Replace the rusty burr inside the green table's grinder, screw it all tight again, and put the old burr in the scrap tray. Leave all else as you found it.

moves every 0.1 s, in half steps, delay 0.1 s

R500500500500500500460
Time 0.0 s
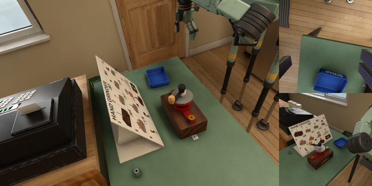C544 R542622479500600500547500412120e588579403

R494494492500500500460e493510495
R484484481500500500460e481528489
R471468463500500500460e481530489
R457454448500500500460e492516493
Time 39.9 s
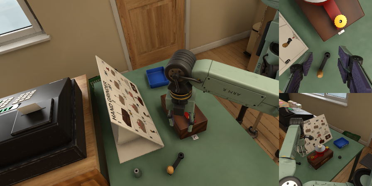C544 R516630345499600500597501476051e597593314

R515426586502454499500e477456534
R516440592502458499500e473468531
R516470592502462499500e466488521
R516502582499468498500e469498513
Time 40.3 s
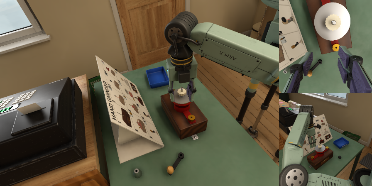C544 R519614363499600500600501509051e594583321

R509536560500476500500
R505556538502482499500e487524491
R503552514502490499500e485538483
R501538502502496499500e488536484
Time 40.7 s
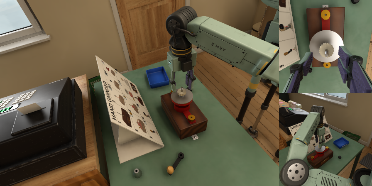C544 R521619376500600499596500528051e589584322

R500518500e493522490
R500506500
hold
hold
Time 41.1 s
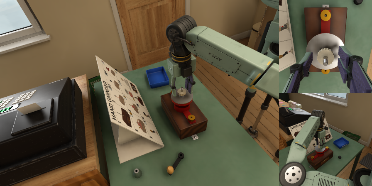C544 R521624376500600500595500530051e587589320

R500500500500500500460
R500500500500500500460
R500500500500500500460
R500500500500500500460
R500500500500500500465
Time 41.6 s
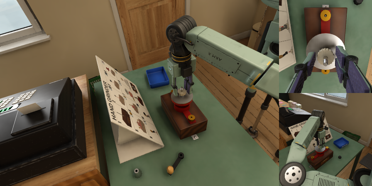C544 R521624376500600500595500530035e587589320

hold
hold
hold
R500490500
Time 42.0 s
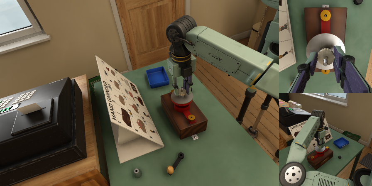C544 R521624376500600500595500530032e587589320

R500472500
R500454500
R500444500
R492450511
